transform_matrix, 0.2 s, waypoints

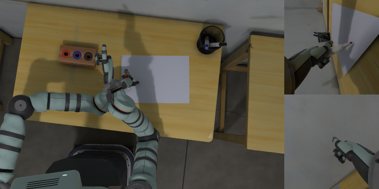R 581 -60 366, 43 89 18, 90 -43 -4, 0, tips 45 84 66, 19 40 48, 4 39 46. L 576 -164 50, 72 7 -69, -25 96 -16, 0, tips 54 -80 67, 19 -35 49, 4 -38 47. Base. Camera 362 -246 1398, 9 1 -100, 3 -100 0
right matrix: -0.043 0.904 0.426 0.581 -0.180 -0.427 0.886 -0.060 0.983 -0.039 0.181 0.366; gripper: 0.000; thumb: 0.045 0.084 0.066; index: 0.019 0.040 0.048; middle: 0.004 0.039 0.046
left matrix: -0.646 -0.245 0.723 0.576 -0.281 0.957 0.074 -0.164 -0.710 -0.156 -0.687 0.050; gripper: 0.000; thumb: 0.054 -0.080 0.067; index: 0.019 -0.035 0.049; middle: 0.004 -0.038 0.047
base: 0.000 0.000 0.000

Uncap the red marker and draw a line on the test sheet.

right matrix: -0.044 0.903 0.426 0.581 -0.187 -0.427 0.885 -0.059 0.981 -0.040 0.188 0.365; index: 0.019 0.044 0.046; middle: 0.004 0.043 0.044
left matrix: -0.648 -0.247 0.721 0.576 -0.284 0.956 0.072 -0.165 -0.707 -0.159 -0.689 0.041; index: 0.020 -0.039 0.047; middle: 0.004 -0.043 0.044
